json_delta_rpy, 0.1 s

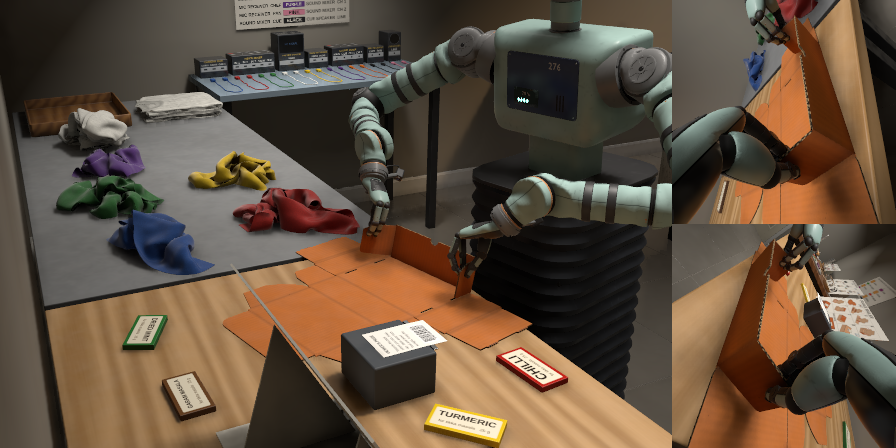R 447 -148 65, 30 0 -95, 41 90 13, 0, tips 13 32 104, 18 43 105, 4 42 106. L 446 122 64, 30 0 -95, -43 89 -13, 0, tips 10 -33 104, 15 -42 105, 4 -45 105. Base. Camera 1447 1009 686, -57 -74 -37, -79 62 -2

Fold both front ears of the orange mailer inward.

{"right": {"position": {"x": 1.6, "y": 6.4, "z": 0.1}, "rotation": {"roll": -1.8, "pitch": 0.2, "yaw": 5.7}}, "left": {"position": {"x": 1.6, "y": -6.2, "z": 0.4}, "rotation": {"roll": 1.9, "pitch": 0.0, "yaw": -5.7}}}
